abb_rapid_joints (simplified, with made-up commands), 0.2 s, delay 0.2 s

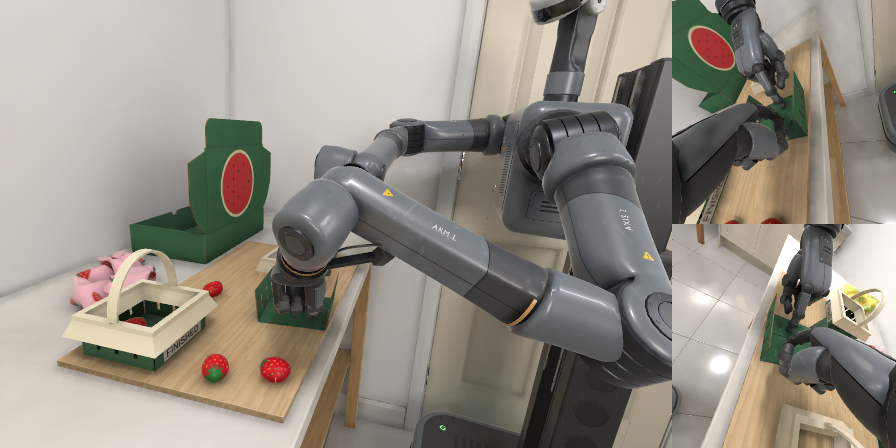R joints 89 6 -84 81 82 -54 14, 445 268 858, -5 -18 -98, 18 97 -19, 0, tips 35 77 94, 29 109 121, 6 40 65, -13 37 59. L joints -15 49 26 117 85 -87 -47, 412 426 846, 0 0 -100, -59 80 0, 0, tips 35 -78 94, 30 -111 120, 6 -41 65, -13 -38 59. Torso joints 590. Base. Camera 228 859 1141, 30 -92 -27, -94 -33 7
T_ROB_R: MoveAbsJ [89.2,6.4,-83.5,80.6,82.1,-53.7,14.4], v10, fine, tool0;
T_ROB_R: g_MoveTo 0.0;
T_ROB_R: Set_thumb [35.4,76.9,94.0];
T_ROB_R: Set_index [29.4,109.1,121.2];
T_ROB_R: Set_middle [5.6,40.0,65.0];
T_ROB_R: Set_ring [-13.0,37.2,59.4];
T_ROB_L: MoveAbsJ [-15.2,49.1,25.9,117.1,84.8,-87.3,-47.3], v10, fine, tool0;
T_ROB_L: g_MoveTo 0.0;
T_ROB_L: Set_thumb [35.0,-77.5,94.3];
T_ROB_L: Set_index [29.6,-110.7,120.1];
T_ROB_L: Set_middle [5.6,-40.6,64.8];
T_ROB_L: Set_ring [-13.0,-37.6,59.1];
Set_torso [589.8];
Set_base [0.0,0.0,0.0];

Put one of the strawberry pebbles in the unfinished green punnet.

T_ROB_R: MoveAbsJ [94.0,12.0,-80.1,86.9,85.2,-58.7,18.0], v300, fine, tool0;
T_ROB_R: Set_thumb [35.5,76.9,94.0];
T_ROB_R: Set_index [29.3,110.0,120.3];
T_ROB_R: Set_middle [5.6,39.6,65.4];
T_ROB_R: Set_ring [-12.8,37.2,59.3];
T_ROB_L: MoveAbsJ [-13.2,51.9,31.9,118.3,89.3,-92.6,-42.6], v200, fine, tool0;
T_ROB_L: Set_thumb [34.9,-77.6,94.3];
T_ROB_L: Set_index [29.6,-109.8,120.0];
T_ROB_L: Set_middle [5.6,-40.2,65.4];
T_ROB_L: Set_ring [-12.8,-37.7,59.0];
